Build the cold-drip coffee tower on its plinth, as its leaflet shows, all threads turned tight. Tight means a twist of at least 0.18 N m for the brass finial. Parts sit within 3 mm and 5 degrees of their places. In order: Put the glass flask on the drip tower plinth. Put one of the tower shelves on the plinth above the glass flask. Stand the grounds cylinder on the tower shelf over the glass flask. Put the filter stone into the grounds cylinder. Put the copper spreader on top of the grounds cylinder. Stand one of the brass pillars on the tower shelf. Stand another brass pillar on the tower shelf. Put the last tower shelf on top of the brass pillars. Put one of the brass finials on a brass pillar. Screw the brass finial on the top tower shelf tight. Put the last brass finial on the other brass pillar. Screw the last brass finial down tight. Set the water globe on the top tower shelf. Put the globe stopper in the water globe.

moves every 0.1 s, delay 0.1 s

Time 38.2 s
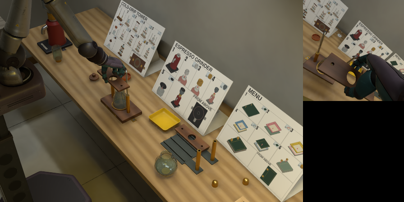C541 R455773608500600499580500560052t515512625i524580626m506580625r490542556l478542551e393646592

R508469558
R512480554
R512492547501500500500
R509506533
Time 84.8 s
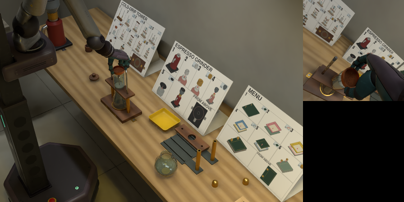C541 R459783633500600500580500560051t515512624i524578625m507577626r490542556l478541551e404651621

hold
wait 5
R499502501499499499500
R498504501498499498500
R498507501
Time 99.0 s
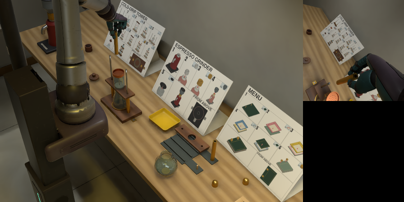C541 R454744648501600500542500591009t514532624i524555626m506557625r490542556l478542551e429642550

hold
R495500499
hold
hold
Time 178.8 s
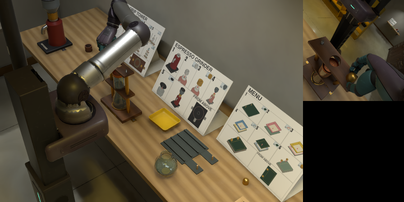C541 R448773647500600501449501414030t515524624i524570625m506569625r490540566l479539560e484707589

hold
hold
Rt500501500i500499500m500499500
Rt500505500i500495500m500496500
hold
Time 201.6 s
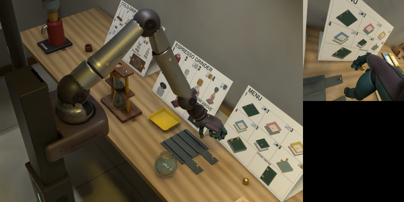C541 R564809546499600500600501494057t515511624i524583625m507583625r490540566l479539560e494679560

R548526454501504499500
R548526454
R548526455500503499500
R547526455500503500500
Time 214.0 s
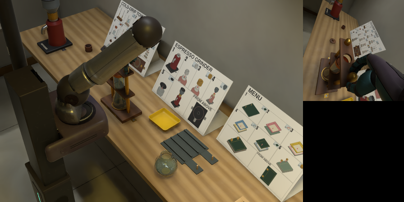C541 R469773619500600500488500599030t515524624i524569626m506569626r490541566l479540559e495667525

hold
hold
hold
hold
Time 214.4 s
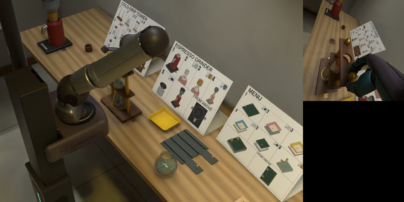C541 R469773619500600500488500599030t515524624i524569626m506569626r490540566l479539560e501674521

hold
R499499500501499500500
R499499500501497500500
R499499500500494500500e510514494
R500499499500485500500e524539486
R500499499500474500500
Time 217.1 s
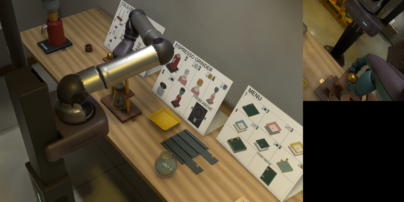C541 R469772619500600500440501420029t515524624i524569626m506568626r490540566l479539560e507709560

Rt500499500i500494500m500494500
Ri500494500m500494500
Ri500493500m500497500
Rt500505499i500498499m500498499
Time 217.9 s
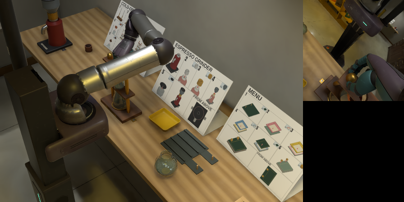C541 R469772619500600500440501420019t516526624i524560626m506561626r490540565l479539558e507709560

R499499499500518500500r500500497e501485490
R499499499500536500500t500511498l500500498
R499499499501553500500r500500497l500500498
R500499499501563500500
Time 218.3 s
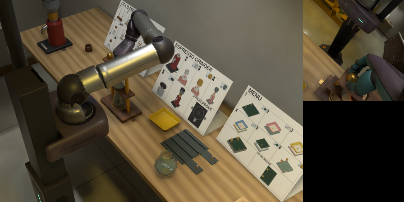C541 R469772619501600500427501431019t516526624i524560626m506561625r490540561l479540555e508706557

R500499500501568501500r500501497l500501498
R500499500501570501500t501513497i499494498m500493497r500501497l500501498
R500499500501570501500t502514496i498493498m500492497e500471440
R500499500501570501500t502516495i498492497r499501498l500501498
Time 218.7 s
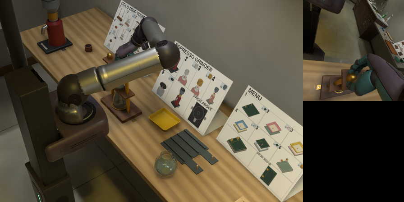C541 R469772619501600500400501499019t515527624i524560625m506561626r490541558l479540553e512699539

R500499500501570501500
R500499499502570501500t502515496m500491496r499501499l500501499
R500500499501567500500r500502499
R499500499501563500500
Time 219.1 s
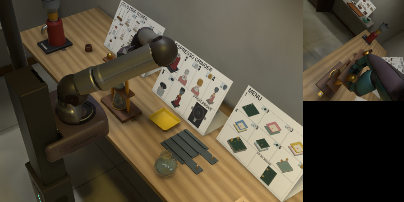C541 R469772619501600499423501564018t515527624i524560625m506561626r490542556l478541551e506683525

R500500498501554500500
R500499498502543499500
R501499498501534499500
R501499498501529499500
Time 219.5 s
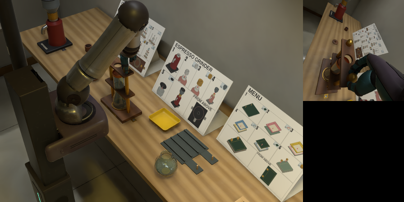C541 R469773620500600499487501599018t514527624i524559625m507561625r490543556l478542551e481655534

R500499498500527499500
R500499497500526499500
R500499497500525499500
R500499497500524499500
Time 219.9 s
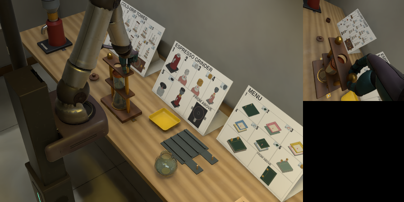C541 R469773620500600500520500598018t515527624i524559625m507561625r490543556l478542551e459646546

R500499497500524499500
R500499497500524499500
R500499497500524500500
R500500497499524500500
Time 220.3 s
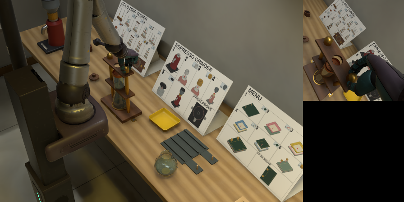C541 R469773620500600501547499589018t515527624i524559625m507561625r490543556l478542551e441644554

R500500497499524500500
R500500497499524499500
R499500497499526499500
R499499497500528499500e404543526
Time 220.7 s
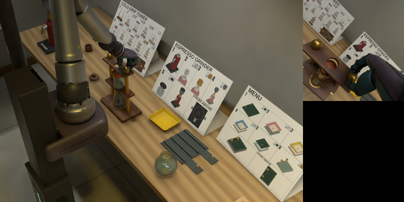C541 R469773620499600500567500574018t516527624i524560625m507561625r490543556l478542551e421647561

R499499498500530499500e405553524
R499499498500531499500e416558520
R499499498500537500500e424566519
R499499498500547500500e431578521
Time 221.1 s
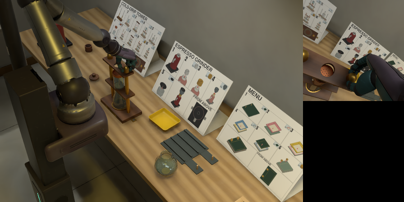C541 R470773619500600501589500545018t516527624i524560625m507561625r490543556l478542551e392662568

R499499497500556499500t500514496i499493498m499492497
R499498497499563499500t500512497i499494498
R499499497500567499500t500514496i499493498
R499499497500569500500i498492497m500491496
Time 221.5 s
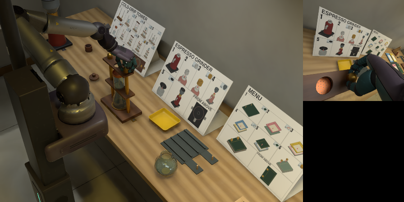C541 R470773619500600501599500488018t516527624i524560625m506561626r490543556l478542551e372688576

R499499497500570500500
R499499497500570501500e543527543
R498499498500570501500t501515496
R498499498500570501500
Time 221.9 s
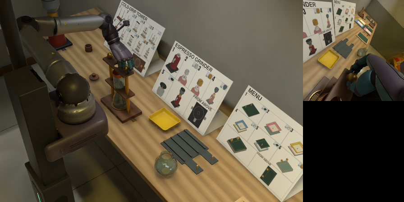C541 R470773619501600501561500421018t515527624i524560625m507561625r490543556l478542551e378703589

R498499498500567501500e558496529
R498499498501560502500e557479520
R498499499501547502500
R499498499501529501500t500511498i499495499m499493498e529483506
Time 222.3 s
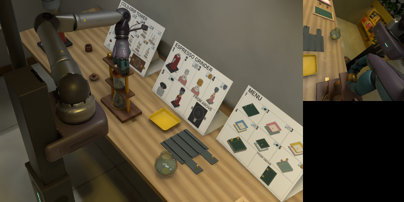C541 R469773619502600500497500400018t515527624i524560625m507561625r490543556l478542551e396704600

Rt500510498
hold
Rt500512497i499494498m500492497
Rt500514496i499493498m500492496
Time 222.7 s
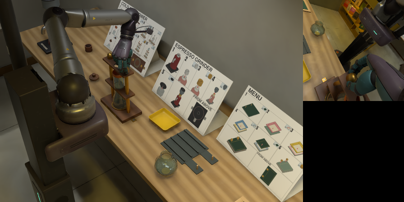C541 R469772619501600500464500407019t515527624i524560626m506561626r490543556l478542551e403699601

Rt500512497i499494498
Rt500505499i499498499m499497499
Rt500499500i500501500m499501500
Rt500497500i500503500m500503500
Rt500495500i500505500m500505500
Rt500494500i500509500m500508500r500498504l500499503
R500499498500500500500t500498500i499508500m500506500
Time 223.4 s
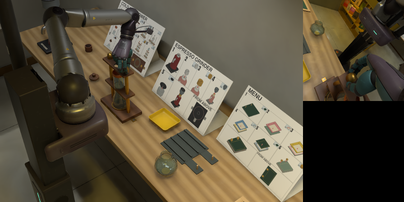C541 R469772619501600500464500407024t516524625i524563626m506564626r490543556l478542551e403699601

Rt500502500i500504500r500498507l501498506
Rr500500504l500499503
Ri500499500m500499500r500500504l500500503
Rr500500502l500500502
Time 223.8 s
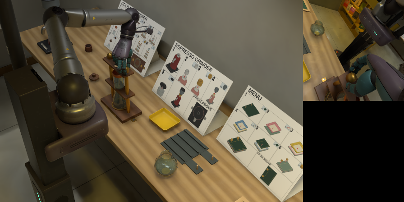C541 R469772619501600500464500407032t516523625i524570626m506570626r490541562l478540556e403699601

Rr500500502
Rt499500500r500500502
Rl501500501
Rr500499501
Rr500499501e499505501
Rl500499501e495516503
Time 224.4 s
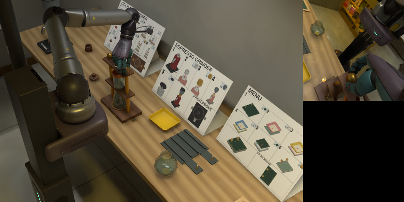C541 R469772619501600500464500407030t515524625i524569626m506569626r490541565l479540559e403699601

Re492524504
Re491531505
Re493527504
hold
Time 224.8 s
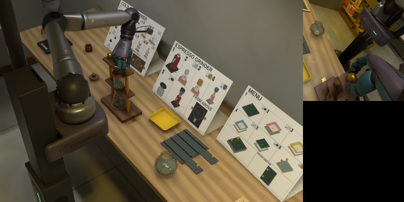C541 R469772619501600500464500407030t515524625i524569626m506569626r490540566l478539559e401705602

hold
hold
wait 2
R500500499500499500500e501494499
R500500499500497500500e501489498
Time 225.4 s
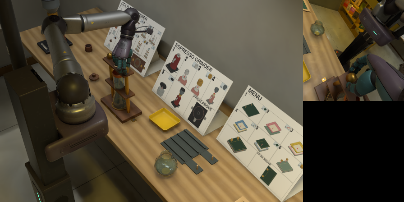C541 R469772619501600500464500407030t515524625i524569626m506569626r490540566l478539559e400710603

R500500499500493500500e499484496
R500499498500481500500e493478492
R500499498500466500500
R500499498500450500500
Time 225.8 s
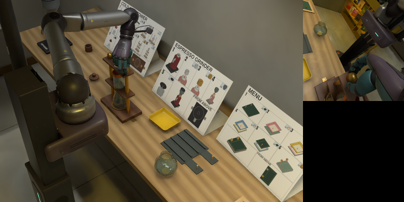C541 R469773619500600500471500404030t515524625i524569626m506569626r490540566l478539559e400705602

R500499499500439499500
R500499499500433499500
R500498499499431499500e450483463
R500499499499430499500
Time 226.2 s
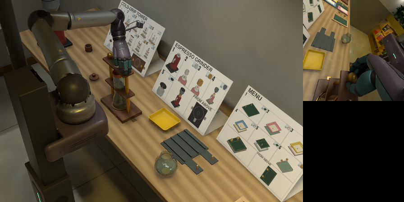C541 R469773619500600501533501406030t515524625i524569626m506569626r490540566l478539559e387699594

R500499499499430499500
R500499499500429499500
R500499499500430499500
R500499499500431498500
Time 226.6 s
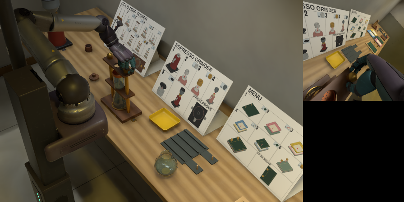C541 R469773619499600500591501458030t515524625i524569626m506569626r490540566l478539559e376689580

R501499499500433498500
R500499499500441499500
R500499499501450499500
R500499499501458499500
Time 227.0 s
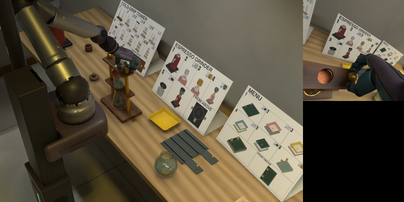C541 R469773619499600499595501533030t515524625i524569626m506569626r490540566l478539559e389664570

R499499499501463499500
R499498500501467500500
R499497500501471500500
R500497500501474500500
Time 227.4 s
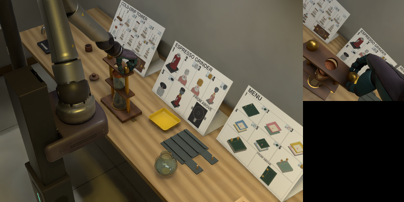C541 R469773619501600499570500571030t515524625i524569626m506569626r490540566l478539559e415649563

R500498499501475500500
R500498499501475501500
R500498499501476501500
R500498499501476501500
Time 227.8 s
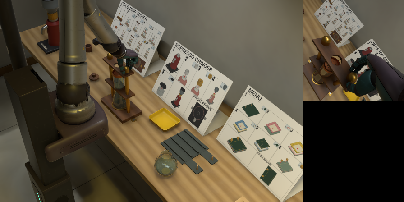C541 R469773619501600499546500589030t515524625i524569626m506569626r490540566l478539559e436645556

R499499499500476501500
R499500498500476501500
R499500498500476501500
R500499499501476501500
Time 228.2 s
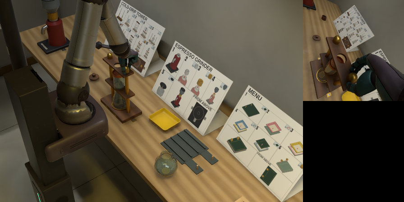C541 R469773619501600499519501598030t515524625i524569626m506569626r490540566l478539559e455646548

R500499499501476500500
R501497499501476500500e576540454
R501497499501474500500
R500497499500467501500e576566454
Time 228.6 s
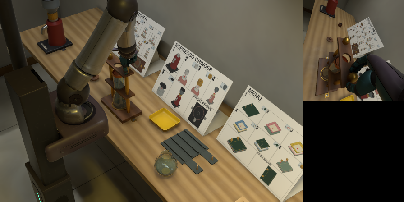C541 R469773619501600499492501600030t515524625i524569626m506569626r490540566l478539559e479654535

R499498499501459501500e571578461
R499498500501451501500
R498498499501442501500
R498498499500436500500
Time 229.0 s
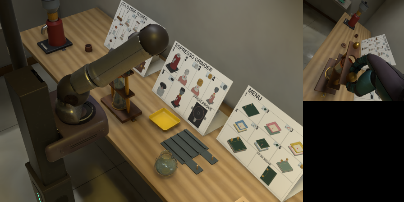C541 R469773619501600500451501587030t515524625i524569626m506569626r490540566l478539559e503677523

R498499498500432500500
R498500498499430500500
R498501498499429500500e504539560
R498500499499429500500
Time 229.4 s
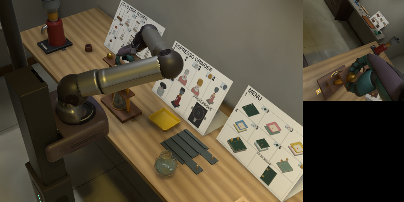C541 R469772619501600501405501531030t515524625i524569626m506569626r490540566l478539559e514702529

R498500499499430500500
R498499499498433499500e484510563
R499500498498440499500e482500553
R499499499498452499500e481488542
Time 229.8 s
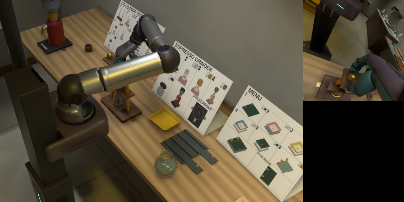C541 R469772619500600502411501453030t515524625i524569626m506569626r490540566l478539559e511709549

R499499499499470499500
hold
hold
hold
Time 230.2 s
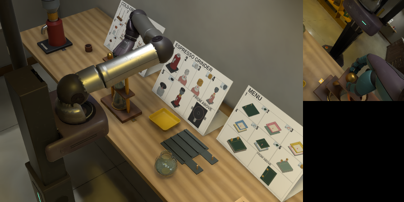C541 R469772619500600500439500421030t515524625i524569626m506569626r490540566l478539559e507707560

hold
Rt500504500i500496500m500495500
Rt500505500i500494500m500494500
Rt500505500i500494500m500494500
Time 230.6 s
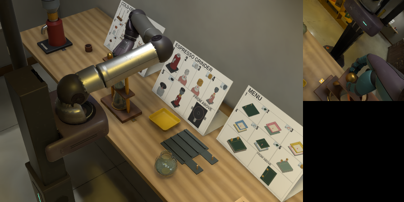C541 R469772619500600500439500420026t515526625i524567626m506567626r490540566l478539559e506706560

Rt500500499i500494500m500494500
Ri500494500m500494500
Ri500499499m500496499
Rt501508499i499497499m500498498
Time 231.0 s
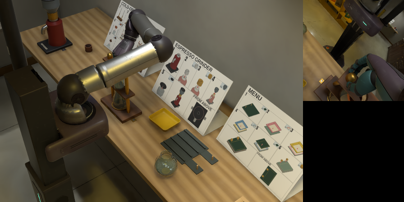C541 R469772619500600500439500420021t515526624i524562626m506561626r490540566l478539559e506706560

Rt501515497i499495498m500496497r500500497l501501498
R500499499500501500500t501515497i499494498
R500499498500514500500t501512497r500500497l501501497
R499500498500532500500i499493498r500500497
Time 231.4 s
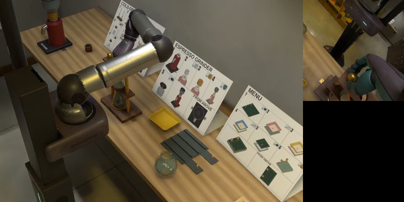C541 R469772619500600500439500421019t515528624i524562626m506561625r490540564l479540558e506706560

R500500498500550500500r500500497l500500498
R499499498501560500500t503513497m499495498r500500497l500500498e515492450
R500499499501566500500t504515497i498493498m499494498r500500497l500500498
R499499499501568501500t505516496i498492497m500493497l500501498
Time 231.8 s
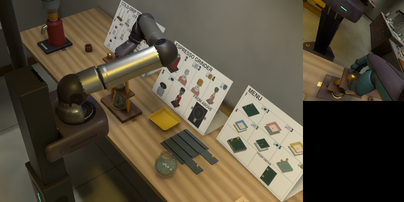C541 R469773619501600500407501464018t513528624i524562625m506560625r490540560l479540555e510704550

R500499499501570501500r500501497l500501498e503476439
R499499499501570501500l500501498
R499499499501570501500l500501498
R499499499501569501500
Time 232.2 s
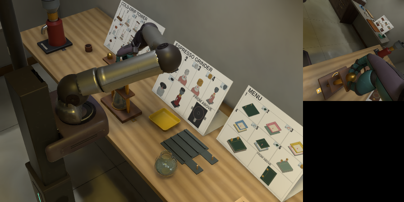C541 R469773620502600500409502541018t513528624i524562625m507560625r490541557l478541552e512697531

R499500498501566501500r499501499
R499500498501563501500
R499500498502555500500
R498500498502545500500t506516496r500502499
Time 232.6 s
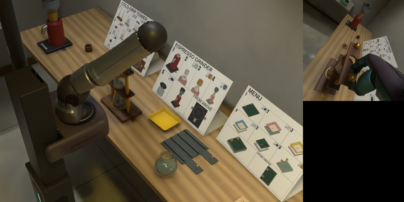C541 R469773620500600499461501592017t513528624i524561625m507560625r490542556l478542551e499672525

R498499498501535500500
R499500498501530500500
R498500498500528500500
R498499498501527499500
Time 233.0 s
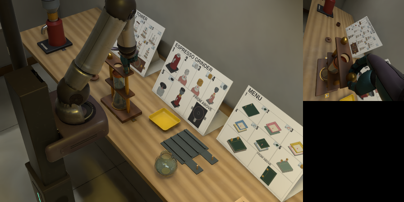C541 R469773620500600500502500600017t514528624i524562625m507560625r490543556l478542551e474652538

R498499499500526499500
R498499499500525499500
R499499499500525500500
R499499499501525500500
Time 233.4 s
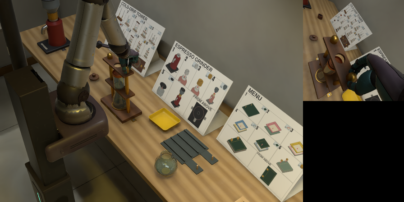C541 R470773619500600500531500595017t514528624i524562625m507560625r490543556l478542551e453645549

R499499499501525499500t507516496
R498499499500525499500
R498500499500524499500
R498500499500525499500
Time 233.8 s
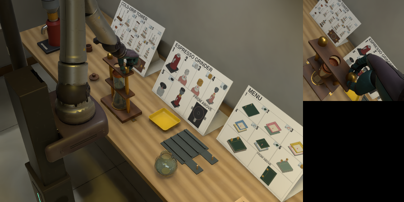C541 R470773619500600500557500582018t515528624i524562625m507560625r490543556l478542551e434645556

R499500499500527499500
R498500499500529499500
R498499500500530499500e408544525
R498499500501531499500t503516495m499495498
